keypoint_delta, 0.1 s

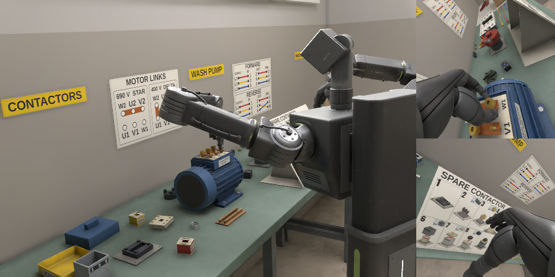R 441 297 1611, 0 100 0, -50 0 87, 81, tips 13 -10 103, 18 89 104, 3 90 105, -11 90 102, -24 88 86. L 22 398 1519, -1 100 -1, -17 -2 -98, 12, tips 14 -22 105, 13 -56 105, 6 -36 58, -9 -35 51, -18 -34 45. Base. Camera 599, -2 23 97, 100 7 0

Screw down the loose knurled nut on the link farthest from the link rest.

R500500500500500500500500500 L500499500522501501481500505t500500500i500500500m499500502r500501504l501500504 B500500500
